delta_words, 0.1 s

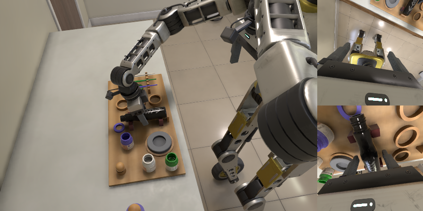R -95 706 600, 24 97 3, -14 0 99, 68. L 198 392 460, 0 100 0, -29 0 96, 110. Base. Camera 763, -4 74 67, 100 5 0

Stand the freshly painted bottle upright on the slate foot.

R down 11 tipaway 0 L right 0 B500500500
